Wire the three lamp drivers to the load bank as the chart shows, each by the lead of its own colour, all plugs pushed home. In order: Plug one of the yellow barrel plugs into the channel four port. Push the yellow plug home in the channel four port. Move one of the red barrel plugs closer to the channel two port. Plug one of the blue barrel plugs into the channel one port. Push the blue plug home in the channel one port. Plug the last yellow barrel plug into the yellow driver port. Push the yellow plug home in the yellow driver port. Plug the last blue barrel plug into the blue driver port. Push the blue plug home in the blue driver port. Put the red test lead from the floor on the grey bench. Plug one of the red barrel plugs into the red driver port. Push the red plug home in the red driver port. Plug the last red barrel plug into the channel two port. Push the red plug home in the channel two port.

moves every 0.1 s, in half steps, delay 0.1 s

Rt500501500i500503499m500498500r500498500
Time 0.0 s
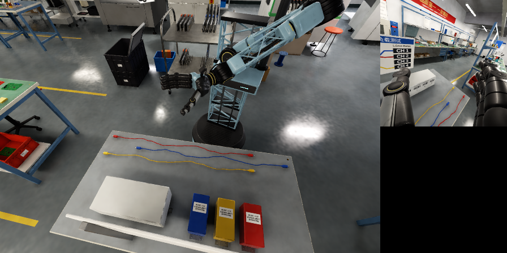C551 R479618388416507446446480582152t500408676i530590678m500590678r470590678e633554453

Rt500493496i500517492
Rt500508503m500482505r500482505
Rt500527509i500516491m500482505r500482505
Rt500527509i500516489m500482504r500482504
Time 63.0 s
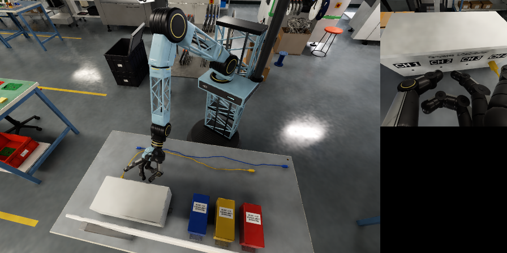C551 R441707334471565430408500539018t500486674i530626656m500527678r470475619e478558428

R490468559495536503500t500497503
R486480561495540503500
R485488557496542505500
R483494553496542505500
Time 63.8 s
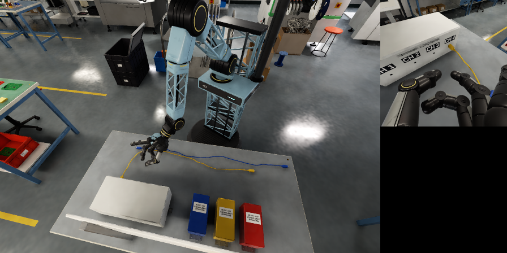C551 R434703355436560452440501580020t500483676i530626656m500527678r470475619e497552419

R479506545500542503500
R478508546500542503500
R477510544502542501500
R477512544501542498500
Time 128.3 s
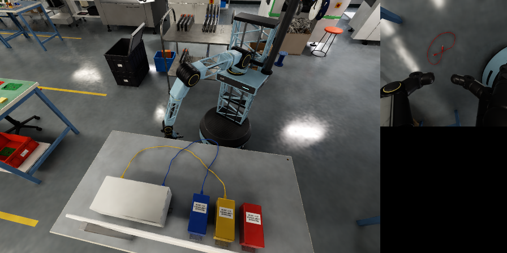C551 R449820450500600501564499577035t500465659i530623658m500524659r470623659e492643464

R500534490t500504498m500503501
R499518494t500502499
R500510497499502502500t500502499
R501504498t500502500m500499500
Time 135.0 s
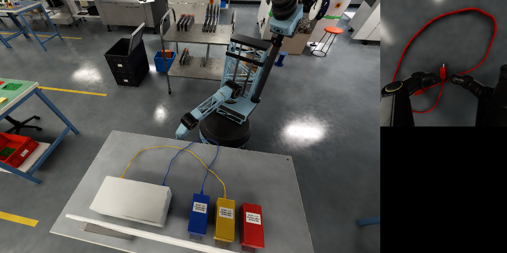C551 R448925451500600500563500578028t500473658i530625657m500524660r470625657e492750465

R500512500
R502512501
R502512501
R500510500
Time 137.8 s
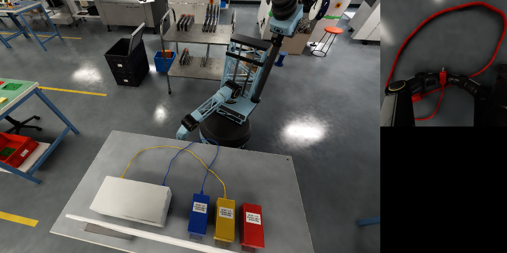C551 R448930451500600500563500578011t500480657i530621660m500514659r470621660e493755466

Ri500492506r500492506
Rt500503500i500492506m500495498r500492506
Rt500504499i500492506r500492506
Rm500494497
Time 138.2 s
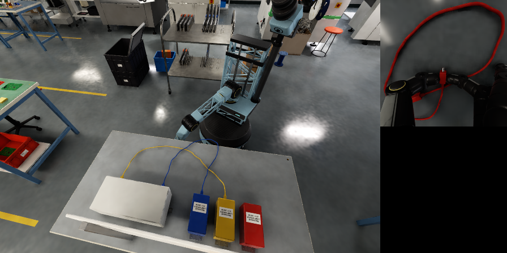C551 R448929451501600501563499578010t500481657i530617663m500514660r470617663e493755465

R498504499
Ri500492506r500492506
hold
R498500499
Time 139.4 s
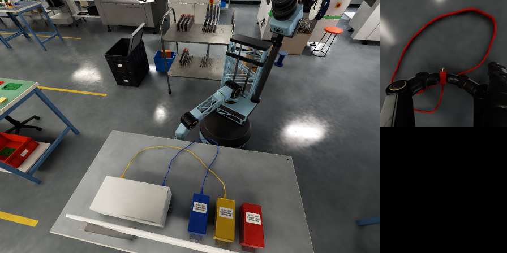C551 R448922450499600499563502578010t500481657i530607671m500514660r470606671e491745466

R500450500i500498501r500495503
R498440499i500498501r500497501
R498432499
R500432500i500498501r500498500
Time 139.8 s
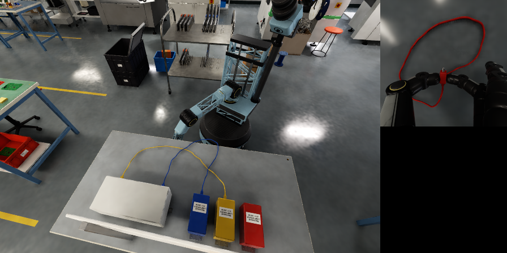C551 R448910450499600498563502578010t500481657i530602673m500514660r470600674e490733465

R502440501r500496501
R502454501i500498501r500495502
R500470500
R498484499
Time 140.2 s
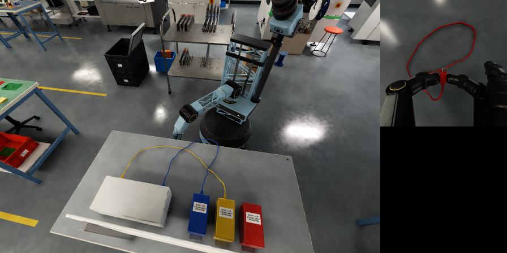C551 R448900451499600498563502578010t500481657i530600674m500514660r470595676e491724465

R500492500
hold
hold
hold
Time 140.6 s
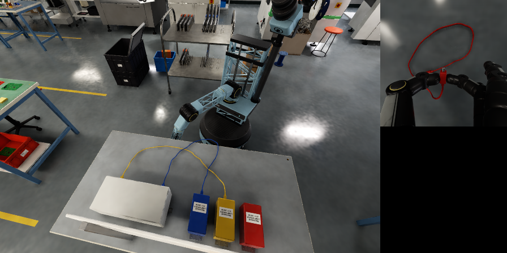C551 R448899451499600499563502578010t500481657i530600674m500514660r470595676e491723465

hold
R500494500e497494503
R500486500e497486503
R499478502e499478502
R500472500e500472500
R500464500e499464502
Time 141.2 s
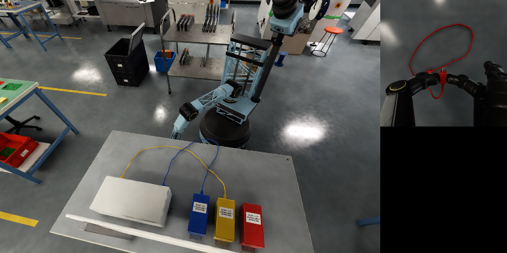C551 R448895451499600499563501578010t500481657i530600674m500514660r470594676e491719465

R500458500e500458500
R500452500e500452500
R500446500e501446498
R500440500e501440498
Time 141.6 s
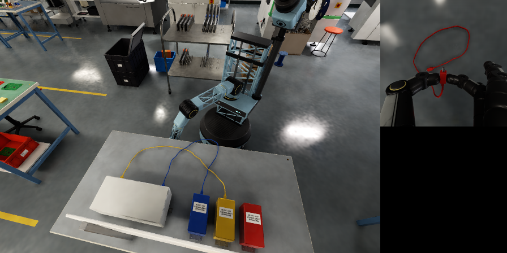C551 R448886451499600499563502578010t500481657i530600674m500514660r470594676e491710465

R500442500e500444500
R500448500e500448500
R500450500e500450500
R500450500e500452500
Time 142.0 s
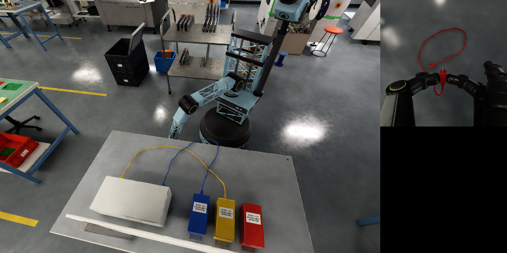C551 R448876451499600499563502578010t500481657i530600674m500514660r470594676e491699465

R498454499e500456500
R500460500e500460500
R500456500e500456500
R500456500e500456500
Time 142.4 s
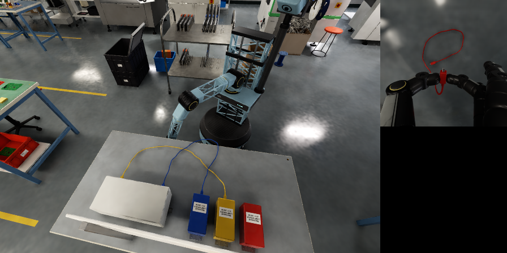C551 R448867451499600499563502578010t500481657i530600674m500514660r470594676e491690465

R498452499e500454500
R500458500e500458500
R500456500e500456500
R500456500t500503500i500499500m500493496e500456500
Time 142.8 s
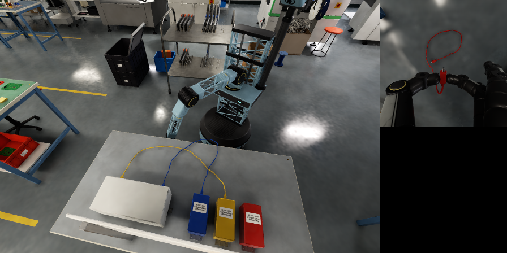C551 R448857451499600499563501578010t500481657i530600674m500514660r470594676e491681465

R500454500e500456500
R500460500i500498500e500460500
R500458500i500497501e500458500
R500456500i500496502e500456500
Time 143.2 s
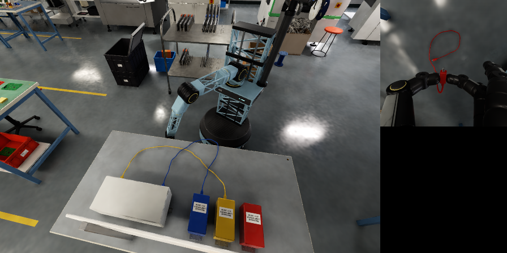C551 R448850451499600499563502578010t500481658i530598675m500514660r470594676e491672465

R500456500e500456500
R500454500e500454500
R500454500e500454500
R500452500e500452500
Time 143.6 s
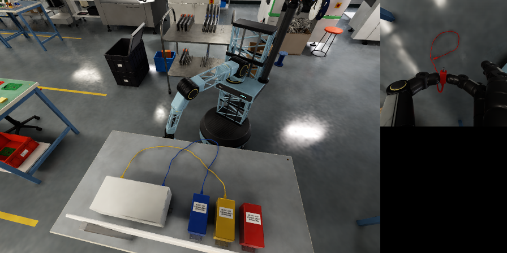C551 R448841450499600499563502578010t500481658i530595677m500514660r470594676e491663465

R500452500e500452500
R500452500e500452500
R500450500e500450500
R500452500e500452500
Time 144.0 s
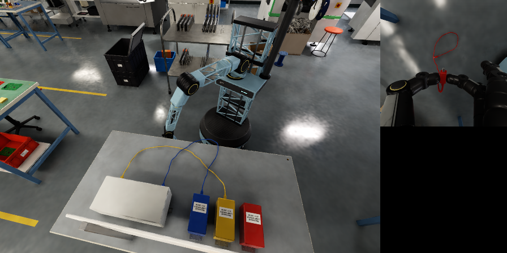C551 R448831451499600499563502578010t500481658i530595677m500514660r470594676e491654465

R500450500e500450500
R500452500e500454500
R500458500e500458500
R500458500e500458500
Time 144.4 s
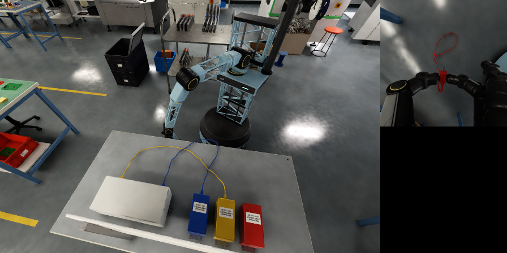C551 R448820450499600499563502578010t500481658i530595677m500514660r470594676e491644465

R500454500e500454500
R500452500e500452500
R502454501e500454500
R500458500e500458500
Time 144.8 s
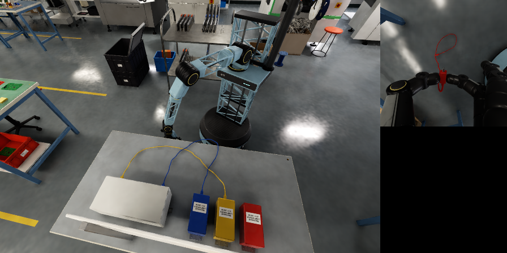C551 R448813451499600499563502578010t500481658i530595677m500514660r470594676e491635465

R500462500e500462500
R500470500e500468500
R500476500e499476502
R499484502e499484502
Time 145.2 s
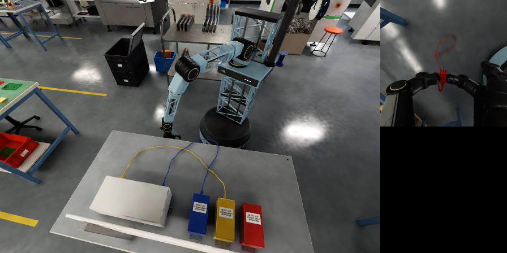C551 R448806450499600499563502578010t500481658i530595677m500514660r470594676e491629465

Re499492502
hold
hold
hold
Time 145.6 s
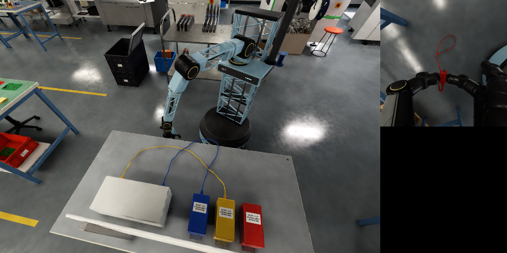C551 R448804451499600499563501578010t500481658i530595677m500514660r470594676e491628465

hold
hold
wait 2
R500494500
R500486500e500486500
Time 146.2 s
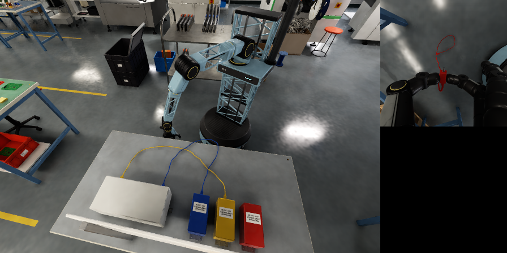C551 R448804451499600499563502578010t500481658i530595677m500514660r470594676e491628465

R500478500e500478500
R500470500e500470500
R502466501e500466500
R500456500e500456500
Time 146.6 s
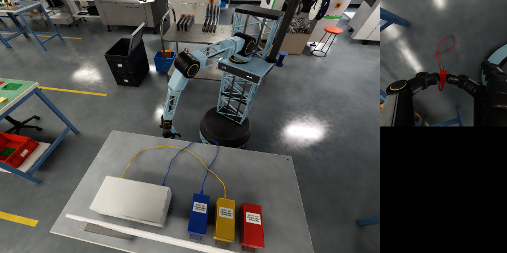C551 R448797451499600499563502578010t500481658i530595677m500514660r470594676e491622465

R500450500e500450500
R500444500e500444500
R500438500e501440498
R500442500e501442498
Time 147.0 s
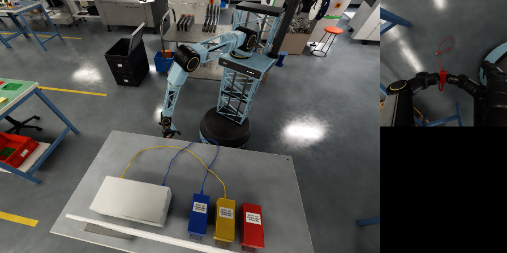C551 R448786451499600499563502578010t500481658i530595677m500514660r470594676e491611465

R500446500e500446500
R500452500e500452500
R498452499e500452500
R500452500e500454500
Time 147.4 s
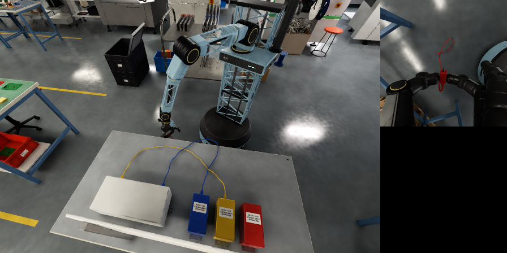C551 R448776451499600499563502578010t500481658i530595677m500514660r470594676e491601465

R500456500e500456500
R500454500e500454500
R500450500e500452500
R500458500e500458500
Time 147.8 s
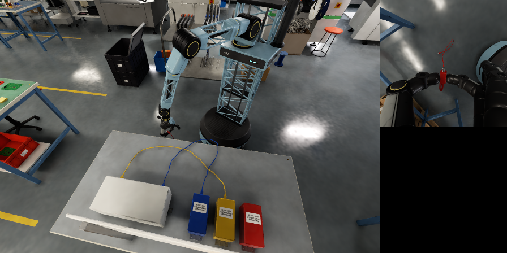C551 R448767451499600499563502578010t500481658i530595677m500514660r470594676e491592465

R500460500e500460500
R500458500e500458500
R500454500e500454500
R502456501e500456500
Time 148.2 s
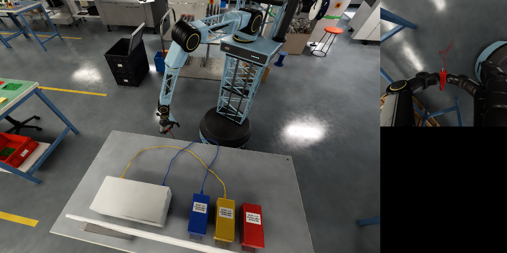C551 R448760451499600499563502578010t500481658i530595677m500514660r470594676e491584465

R500454500e500454500
R500456500e500456500
R500456500e500456500
R500454500e500454500
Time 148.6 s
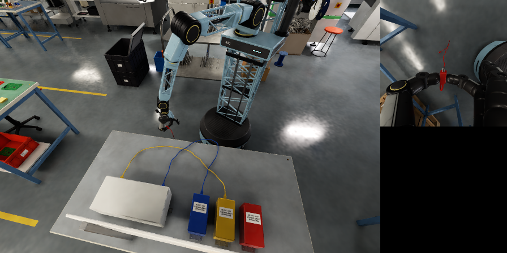C551 R448750451499600499563502578010t500481658i530595677m500514660r470594676e491575465

R500452500e500452500
R500450500e500450500
R500452500e500452500
R500450500e500450500
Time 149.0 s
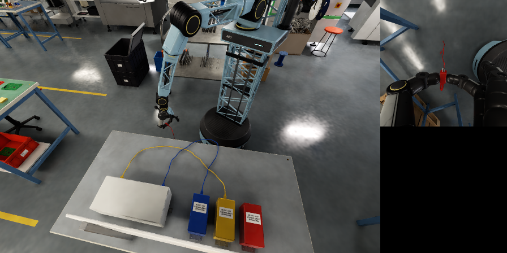C551 R448740451499600499563502578010t500481658i530595677m500514660r470594676e491565465

R500448500e500448500
R500448500e500448500
R500450500e499450502
R500452500e500452500
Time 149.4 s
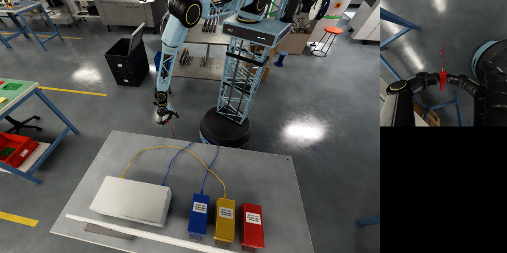C551 R448731451499600499563502578010t500481658i530595677m500514660r470594676e491555465

R500452500e500452500
R500452500e500452500
R500452500e499452502
R500454500e500454500
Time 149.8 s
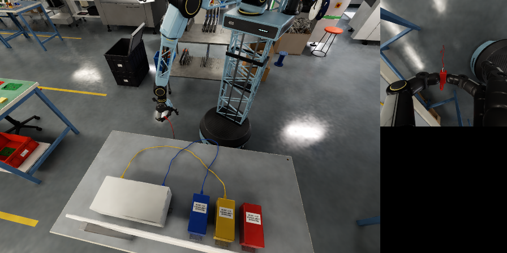C551 R448722451499600499563502578010t500481658i530595677m500514660r470594676e491546465

R500462500e500460500
R500470500e500468500
R500476500e499476502
R502484501e499484502
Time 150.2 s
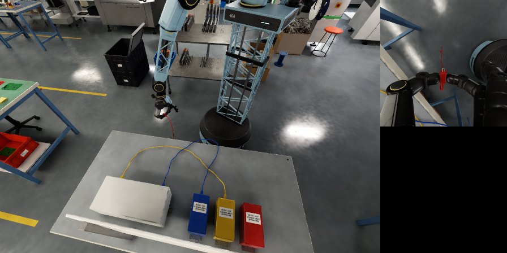C551 R448715450499600499563502578010t500481658i530595677m500514660r470594676e491539465

hold
hold
hold
hold
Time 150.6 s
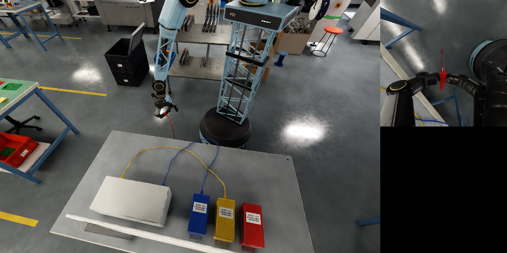C551 R448714451499600499563501578010t500481658i530595677m500514660r470594676e491538465

hold
hold
hold
hold
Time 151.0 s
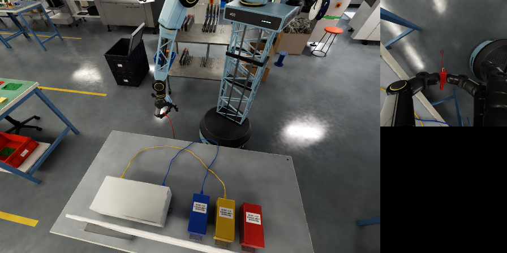C551 R448714451499600499563501578010t500481658i530595677m500514660r470594676e491538465

hold
hold
hold
hold
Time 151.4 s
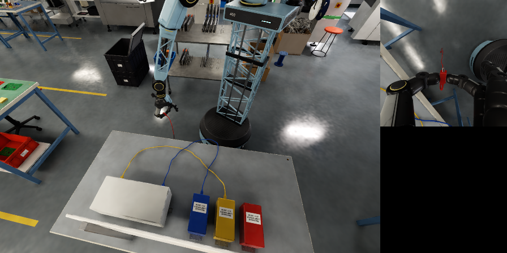C551 R448714451499600499563501578010t500481658i530595677m500514660r470594676e491538465

hold
Rt500503498m500494497
hold
hold
